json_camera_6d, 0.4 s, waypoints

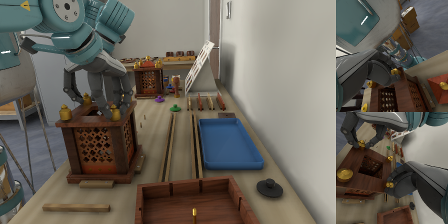R -118 -4 480, 6 94 35, 50 -33 80, 17, tips 15 31 124, 24 63 125, 6 63 125. L -218 -40 595, 5 94 34, 98 -10 14, 16, tips 19 -32 124, 24 -65 126, 5 -61 125. Base. Camera 1153, -5 -94 -34
{"right": {"position": [-0.118, -0.004, 0.480], "rotation": [-0.863, -0.131, 0.488, 0.502, -0.327, 0.800], "gripper": 0.017, "thumb": [0.015, 0.031, 0.124], "index": [0.024, 0.063, 0.125], "middle": [0.006, 0.063, 0.125]}, "left": {"position": [-0.218, -0.040, 0.595], "rotation": [-0.165, -0.328, 0.930, 0.985, -0.104, 0.138], "gripper": 0.016, "thumb": [0.019, -0.032, 0.124], "index": [0.024, -0.065, 0.126], "middle": [0.005, -0.061, 0.125]}, "base": [0.000, 0.000, 0.000]}

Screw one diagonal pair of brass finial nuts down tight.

{"right": {"position": [-0.118, -0.006, 0.480], "rotation": [-0.863, -0.131, 0.487, 0.502, -0.328, 0.801], "gripper": 0.022, "thumb": [0.015, 0.028, 0.124], "index": [0.025, 0.067, 0.125], "middle": [0.006, 0.067, 0.125]}, "left": {"position": [-0.218, -0.039, 0.595], "rotation": [-0.160, -0.330, 0.930, 0.986, -0.104, 0.133], "gripper": 0.022, "thumb": [0.018, -0.029, 0.124], "index": [0.025, -0.068, 0.126], "middle": [0.005, -0.065, 0.125]}, "base": [0.000, 0.000, 0.000]}
